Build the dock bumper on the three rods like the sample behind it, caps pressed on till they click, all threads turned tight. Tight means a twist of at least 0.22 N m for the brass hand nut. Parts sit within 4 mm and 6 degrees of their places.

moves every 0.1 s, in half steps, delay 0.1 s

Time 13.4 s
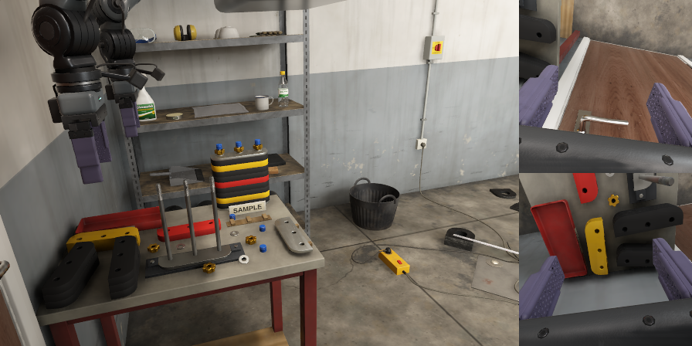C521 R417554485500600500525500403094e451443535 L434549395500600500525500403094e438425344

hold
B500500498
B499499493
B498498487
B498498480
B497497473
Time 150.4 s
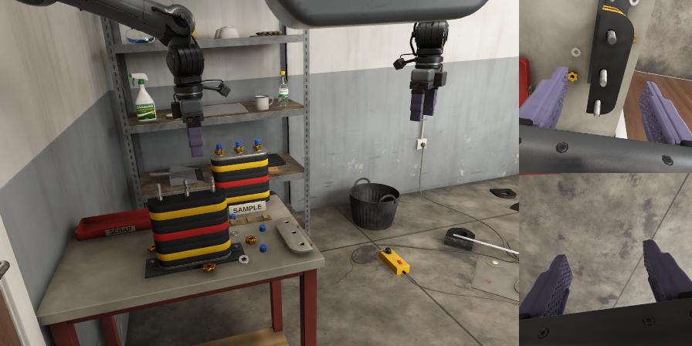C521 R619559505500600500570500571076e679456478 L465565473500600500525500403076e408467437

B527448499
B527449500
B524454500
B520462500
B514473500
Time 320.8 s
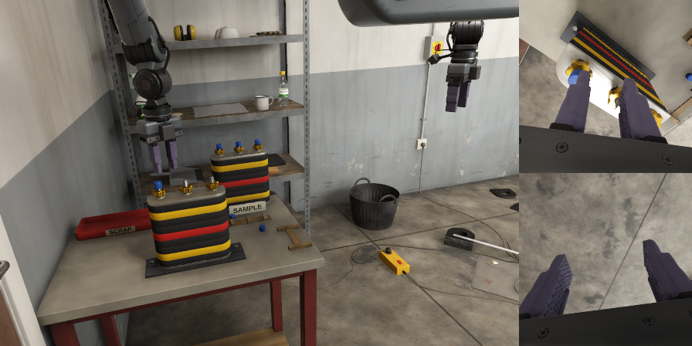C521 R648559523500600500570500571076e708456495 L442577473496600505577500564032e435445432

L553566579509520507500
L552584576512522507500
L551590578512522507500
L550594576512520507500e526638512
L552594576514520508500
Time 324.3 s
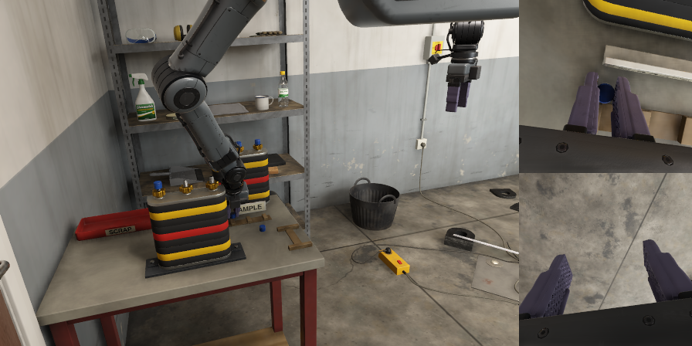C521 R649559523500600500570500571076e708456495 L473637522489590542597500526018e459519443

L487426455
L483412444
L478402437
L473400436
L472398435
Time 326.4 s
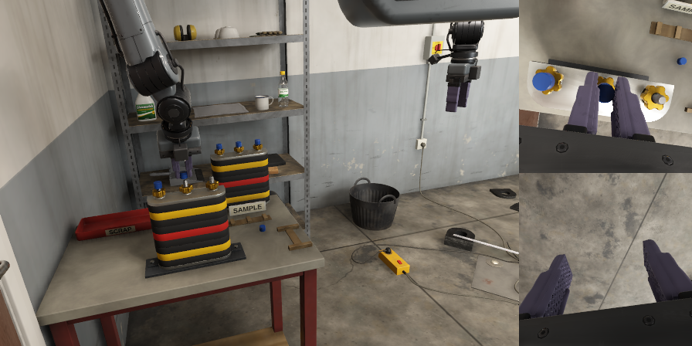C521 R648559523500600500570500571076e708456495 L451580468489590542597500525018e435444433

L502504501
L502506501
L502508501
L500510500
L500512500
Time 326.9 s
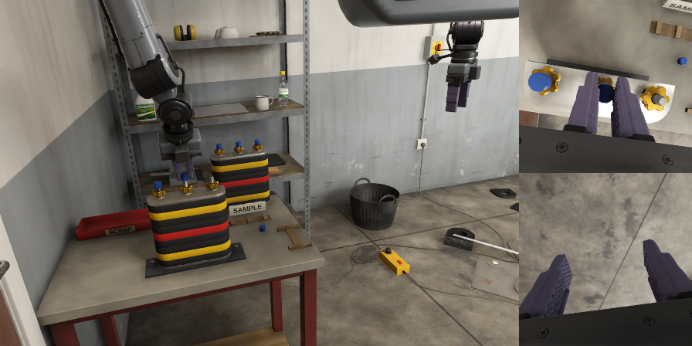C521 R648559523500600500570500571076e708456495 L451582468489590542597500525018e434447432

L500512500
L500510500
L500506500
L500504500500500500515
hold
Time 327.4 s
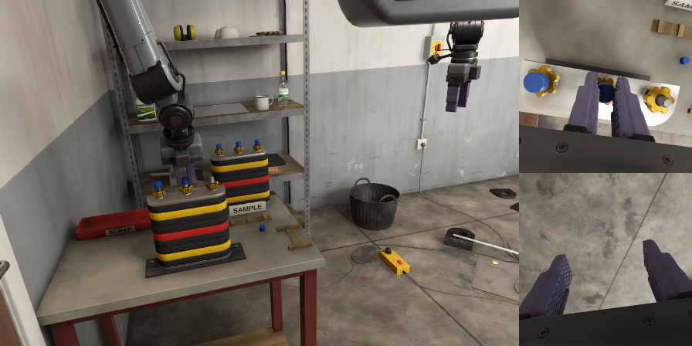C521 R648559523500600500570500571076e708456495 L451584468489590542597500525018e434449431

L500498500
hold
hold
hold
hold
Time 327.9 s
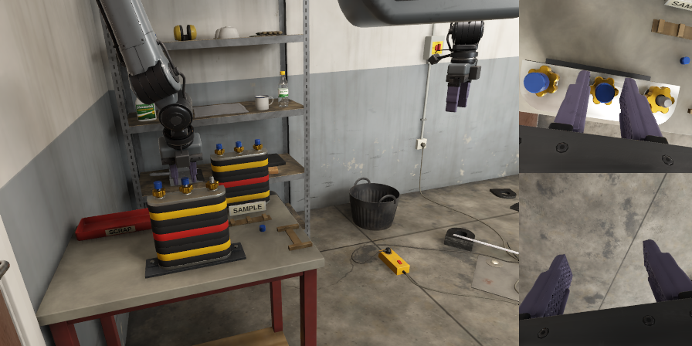C521 R648559523500600500570500571076e708456495 L451584468489590542597500525033e434449431

hold
L502488501500502500500
L506474505498504499500
L517464513494508498500
L534464524491512498500
L553480539485516496500
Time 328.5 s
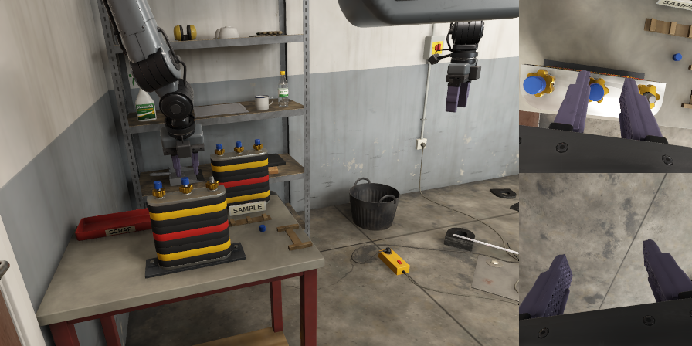C521 R648559523500600500570500571076e708456495 L455577471492592539598500520033e435441434

L566502549480522497500
L572532551478526498500
L570558550478526498500
L567580547477526500500
L560592544476526502500
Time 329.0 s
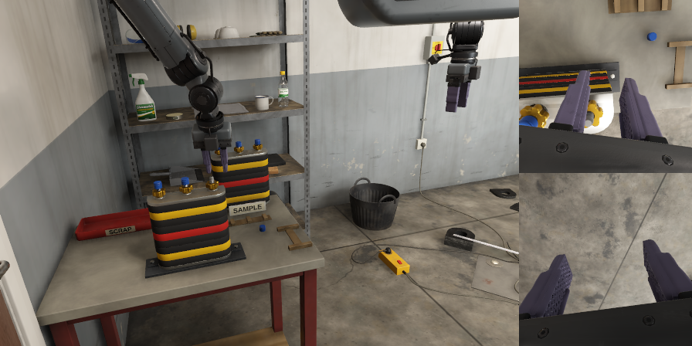C521 R648559523500600500570500571076e708456495 L474588484501598521600500496033e434467431

L559598541476524502500e543686516
L561598539478524503500e561664539
L561596542482522504500
L561596539485518503500
L555586537490510503500
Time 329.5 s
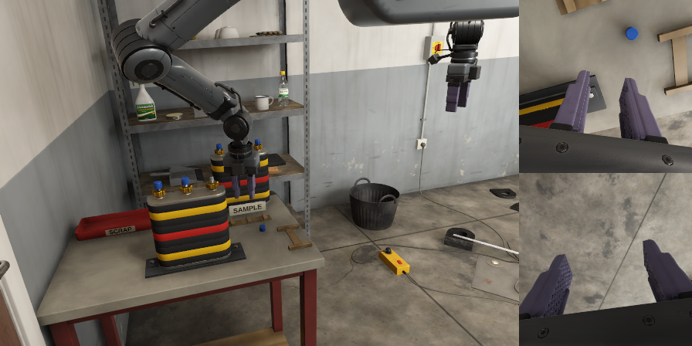C521 R649559523500600500570500571076e708456495 L490615496500600502597500476033e451510441

L545570533496506502500
L530550523
L519532515500500500500
L508516509
hold
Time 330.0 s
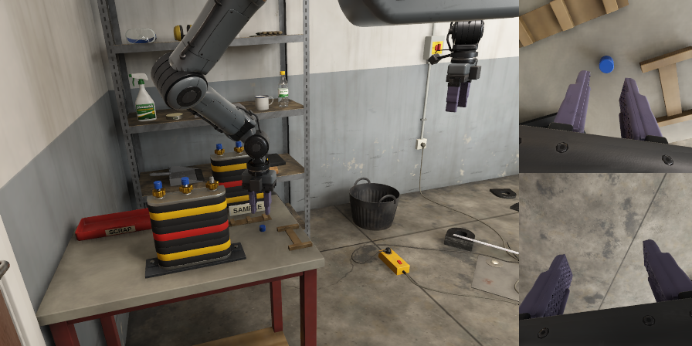C521 R649559523500600500570500571076e708456495 L498628502500600500596500473033e461520448

hold
hold
L500516497507492498500
L500534497515484497500
L499546494518482496500
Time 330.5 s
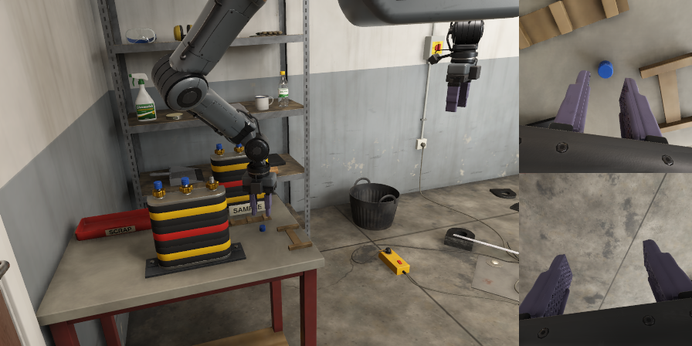C521 R648559523500600500570500571076e708456495 L498631502501600505598500479033e461520445

L500550497517484498500
L499544502511490499500
L500532503
L501518506
L500510503500500500467
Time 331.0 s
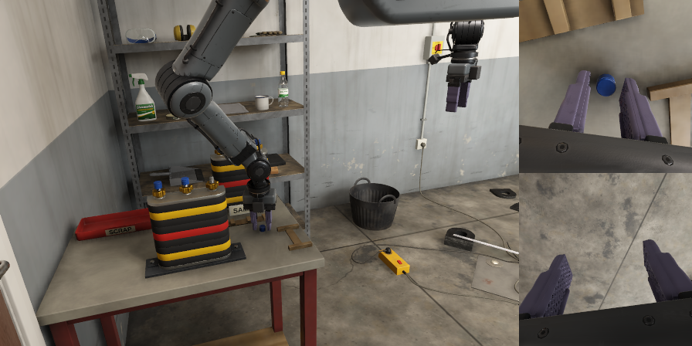C521 R648559523500600500570500571076e708456495 L498641502502599514599500487033e464524443

hold
L500502500
hold
hold
hold
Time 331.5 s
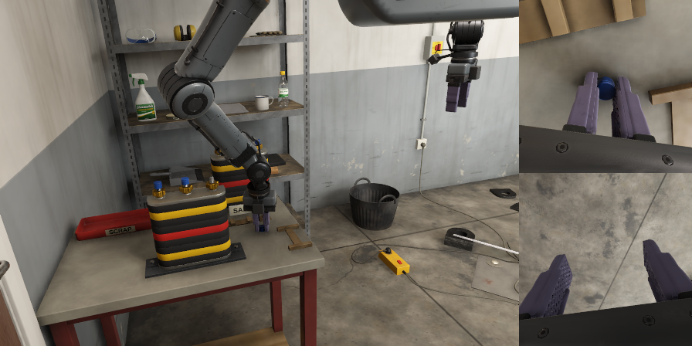C521 R648559523500600500570500571076e708456495 L498642502502599513599500487018e464524443

L500498500
L501490498
L498478496
L491458488
L483436482
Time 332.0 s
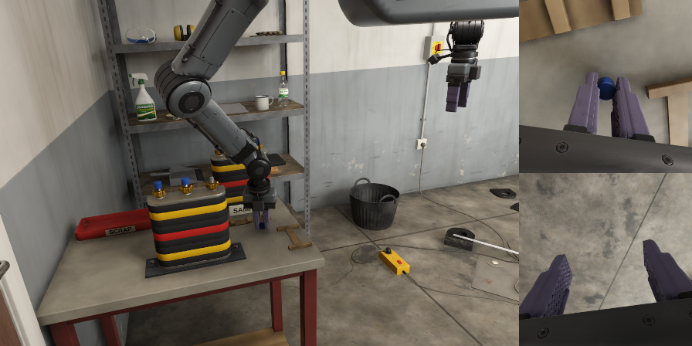C521 R649559523500600500570500571076e708456495 L498637501502599514599500487018e461521441

L475416473
L469400465
L460390457
L454386454
L453386453
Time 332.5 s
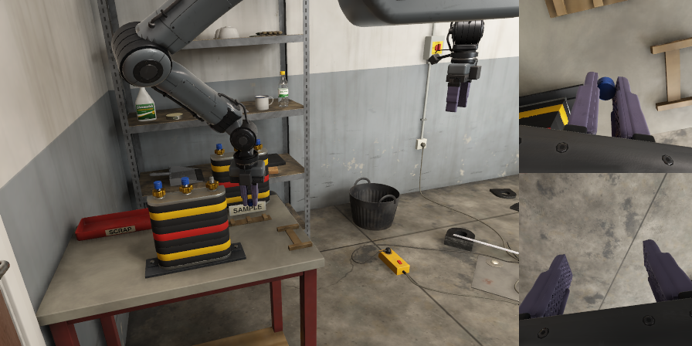C521 R648559523500600500570500571076e708456495 L488609491501599514599500487018e443499433

L454388452
L452392450
L452400450
L451424452
L454450452
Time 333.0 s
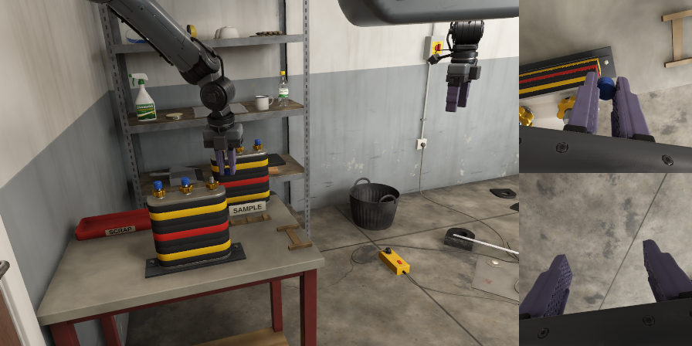C521 R648559523500600500570500571076e708456495 L475581478501599514599500487018e433459431

L459480458
L468502470
L483512482
L493510492
L497506498
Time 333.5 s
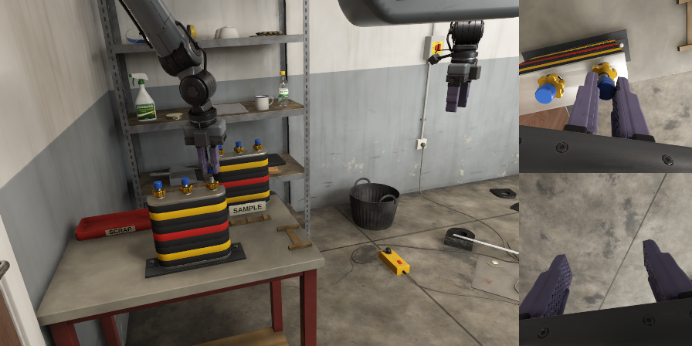C521 R648559523500600500570500571076e708456495 L468580471502599513599500486018e434448432

hold
hold
hold
L502502501
L502504501
L499506502
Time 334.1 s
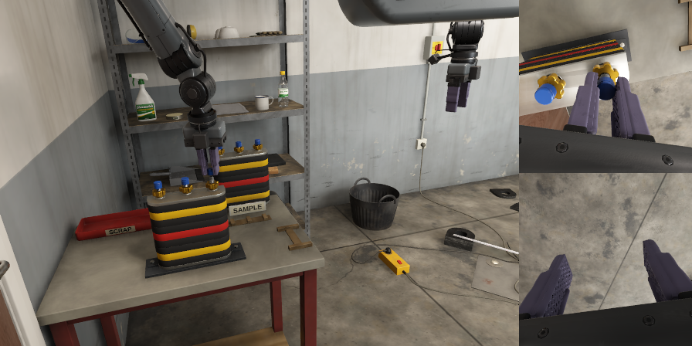C521 R648559523500600500570500571076e708456495 L468581471502599513599500487018e434449432

L500510500
L500512500
L500512500
L500510500
L500510500
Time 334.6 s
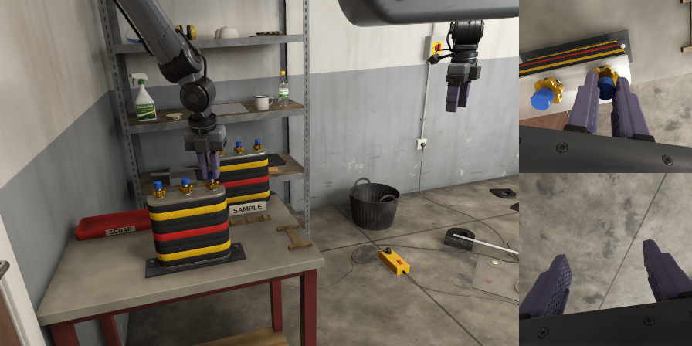C521 R648559523500600500570500571076e708456495 L468584471502599513599500487018e434452432

L500508500
L500504500500500500515
hold
L500500500
hold
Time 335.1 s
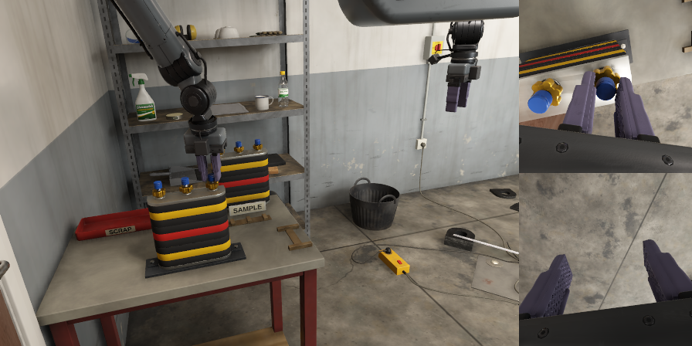C521 R648559523500600500570500571076e708456495 L468585471502599513599500486033e434454432

hold
hold
L500490500
L500480500494500501500
L500478500489500501500
L500480500486500502500
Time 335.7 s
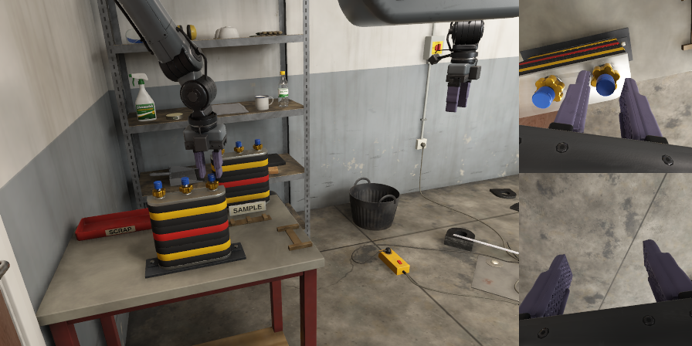C521 R648559523500600500570500571076e708456495 L468582471501600509599500486033e434452432

L500486500486500502500
L500490500486498502500
hold
L500498500497500500500
hold
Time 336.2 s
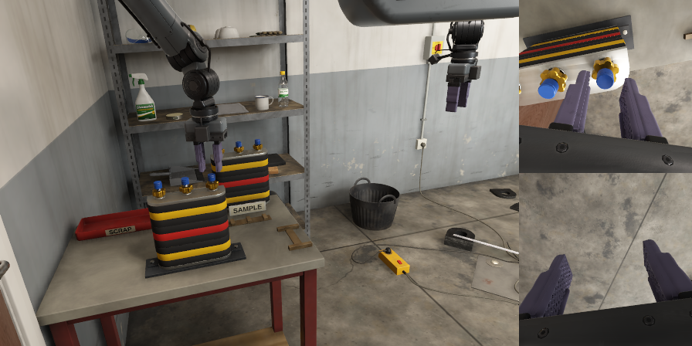C521 R648559523500600500570500571076e708456495 L468579471500600500599500487033e434455432

L500502500500500500467
hold
hold
hold
hold
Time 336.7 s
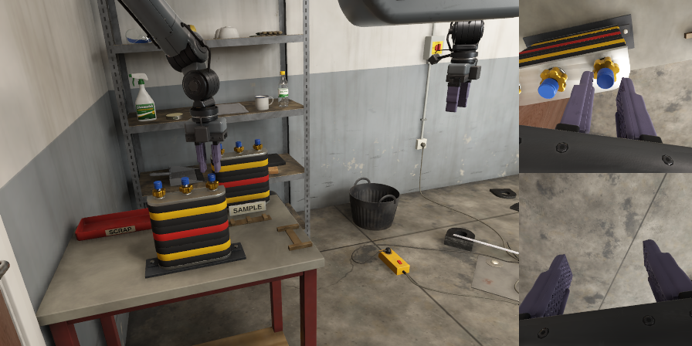C521 R648559523500600500570500571076e708456495 L468579471500600500599500487012e434455432

hold
hold
L500510500
L500520500
L501522498
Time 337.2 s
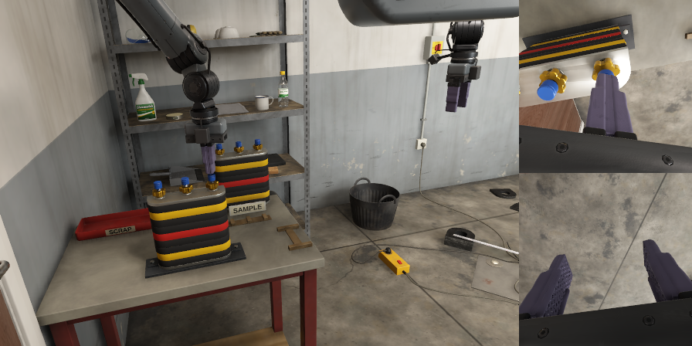C521 R648559523500600500570500571076e708456495 L468582471500600500599500487000e433457432

L500518500
L500520500
L500524500
L500526500
hold
hold
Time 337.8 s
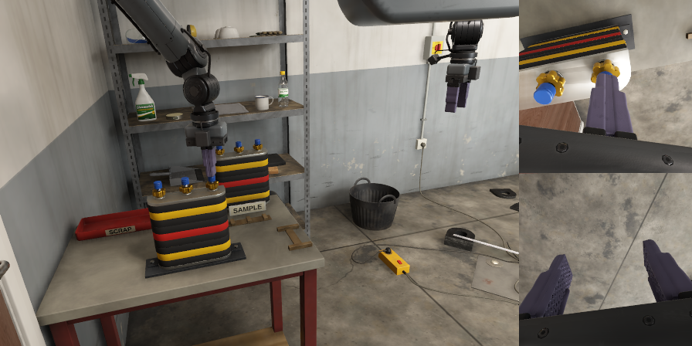C521 R648559523500600500570500571076e708456495 L468582470500600500599500487000e433458432

L498510499
L494496498
L472482494
L449474488
L432486483
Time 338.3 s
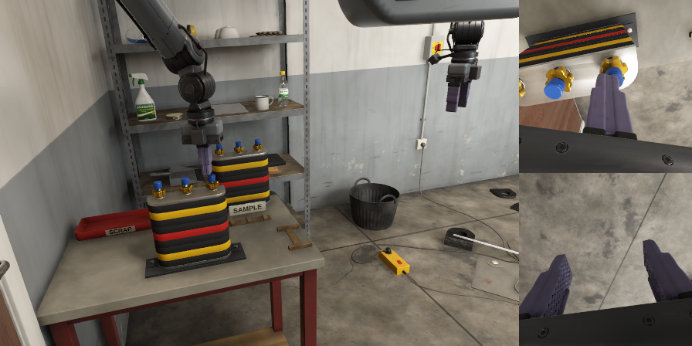C521 R648559523500600500570500571076e708456495 L462579469500600500599500487000e434450433

L429502480
L453516486
L479524494
L497524498
L499518502
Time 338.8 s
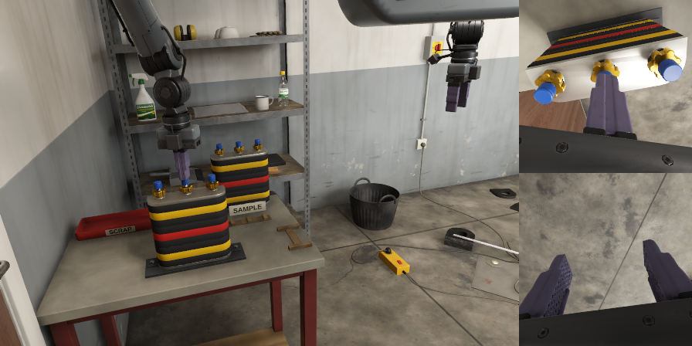C521 R648559523500600500570500571076e708456495 L451582466500600500599500487000e434447433

L499522502
L499526502
hold
hold
L499510502
L493496499
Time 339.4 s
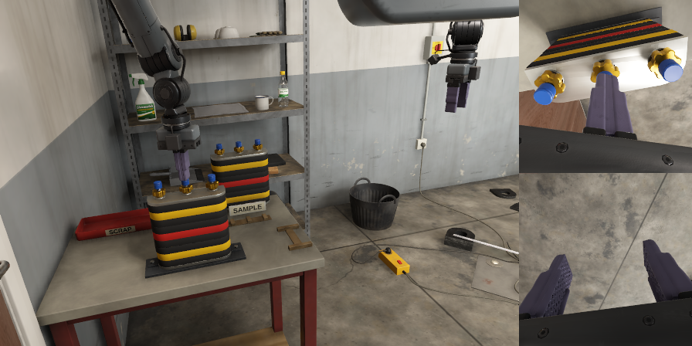C521 R648559523500600500570500571076e708456495 L451582466501600500599499487000e434447433

L472482494
L449474488
L434486481
L431502482
L453516486
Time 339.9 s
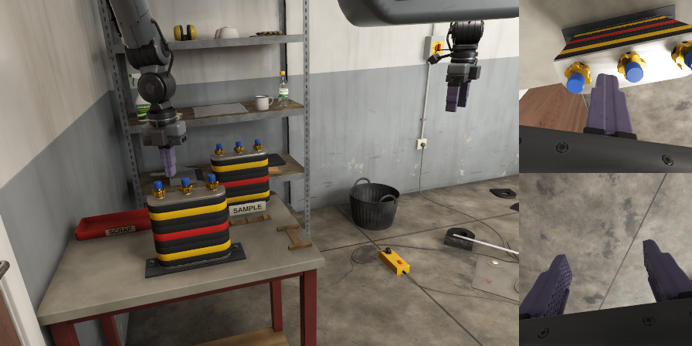C521 R648559523500600500570500571076e708456495 L439579463500600500599500487000e436440433

L479524494
L496526499
L499520502
L500522500
L500526500
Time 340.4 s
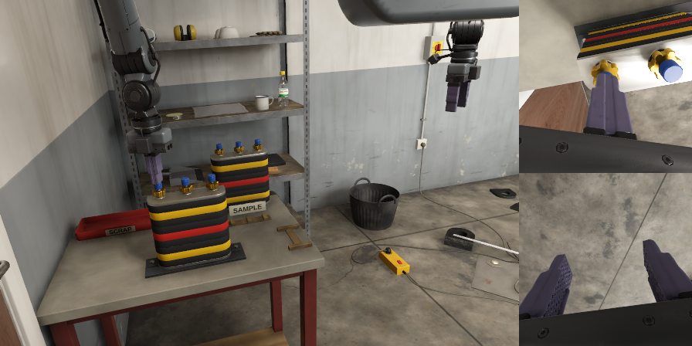C521 R648559523500600500570500571076e708456495 L435582462501600500599499487000e435443433

hold
hold
L500520500
L500510500
L503494502
L511474506502500501540
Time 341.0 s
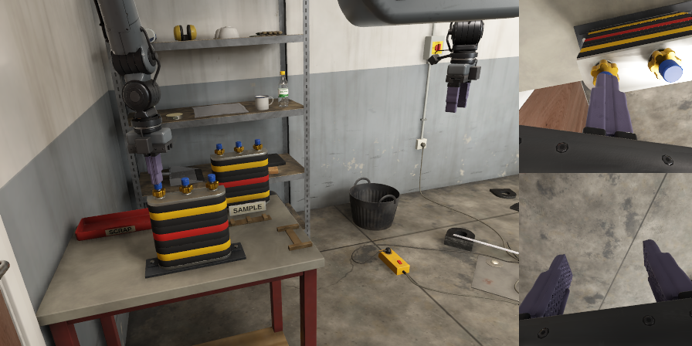C521 R648559523500600500570500571076e708456495 L435582462500600500599500487000e435442433

L522448514500500500540
L533434523500500500540
L547426531500500500540
L557424534500500500540
L553430533500500500540
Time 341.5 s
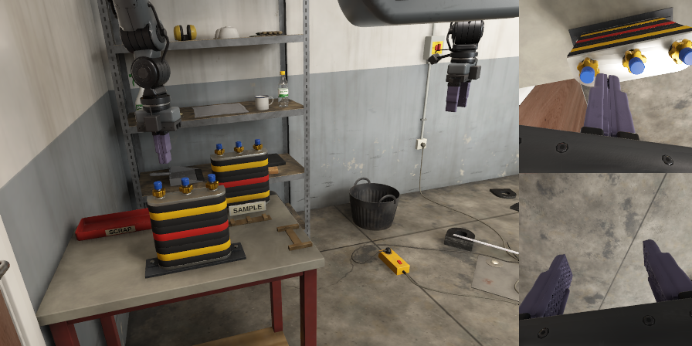C521 R648559523500600500570500571076e708456495 L444566468500600500599500487015e440427434

L546442528500500500540e518460506
L534458521498500499540
L522474514498500499540
L511488506500500500529
hold
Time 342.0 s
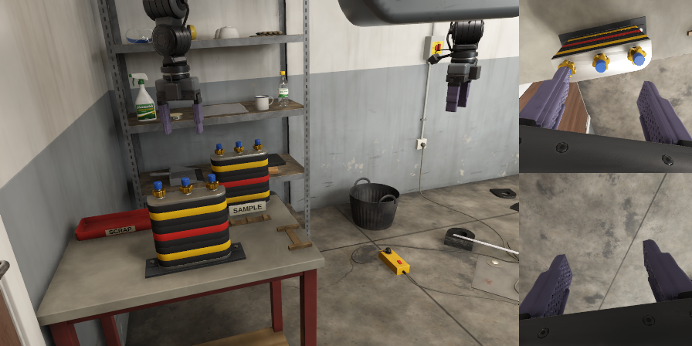C521 R648559523500600500570500571076e708456495 L454553474500600500599500487087e443420434

hold
hold
hold
hold
hold
